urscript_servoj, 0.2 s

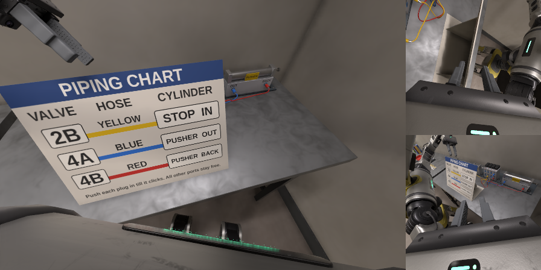R joints 31 69 41 107 -42 109 -14, 255 -334 402, 30 83 -47, 94 -34 0, 28. L joints 98 74 -69 100 -40 105 -15, 336 269 298, -21 -63 -75, -80 -33 50, 40. Torso joints 391. Base. Head 8 53. Camera 113 11 405, 59 8 -80, 14 -99 0
servoj([0.5426, 1.2081, 0.7129, 1.8743, -0.7249, 1.8980, -0.2434]) # right
rq_move(190) # right
servoj([1.7147, 1.2909, -1.2001, 1.7454, -0.6909, 1.8248, -0.2582]) # left
rq_move(163) # left
set_torso([0.391])
set_base([0.000, 0.000, 0.0000])
set_head([0.1419, 0.9305])

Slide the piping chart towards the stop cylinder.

servoj([0.5439, 1.2103, 0.7112, 1.8729, -0.7237, 1.8972, -0.2440]) # right
servoj([1.8016, 1.2232, -1.1744, 1.6451, -0.6572, 1.9158, -0.1876]) # left
